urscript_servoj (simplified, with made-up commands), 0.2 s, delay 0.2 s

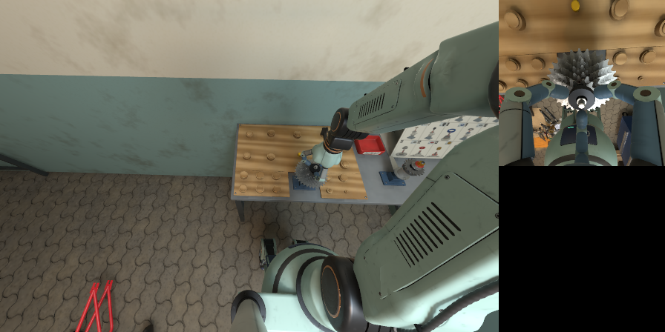R joints 5 11 131 3 30 116, 335 -29 933, 0 1 -100, -55 -84 -1, 41, tips 0 -29 133, 25 13 132, -24 14 132. Torso joints 277. Base. Camera 36 212 1507, 46 2 -89, 4 -100 0
servoj([0.0914, 0.1902, 2.2940, 0.0466, 0.5225, 2.0176])
rq_move(182)
set_thumb([0.000, -0.029, 0.133])
set_index([0.025, 0.013, 0.132])
set_middle([-0.024, 0.014, 0.132])
set_torso([0.277])
set_base([0.000, 0.000, 0.0000])

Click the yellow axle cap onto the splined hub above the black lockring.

servoj([0.0908, 0.1602, 2.2784, 0.0428, 0.5677, 2.0224])
rq_move(189)
set_thumb([0.000, -0.023, 0.133])
set_index([0.021, 0.012, 0.132])
set_middle([-0.021, 0.012, 0.132])
